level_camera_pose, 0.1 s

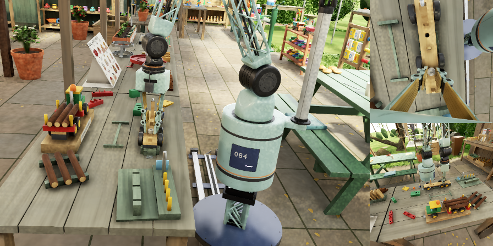R -96 585 1284, 0 100 0, 98 0 -19, 26. Base. Camera 667, 3 40 92, 100 -7 0
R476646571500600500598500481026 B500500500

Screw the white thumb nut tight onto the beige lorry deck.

R476646571500600500586500449000
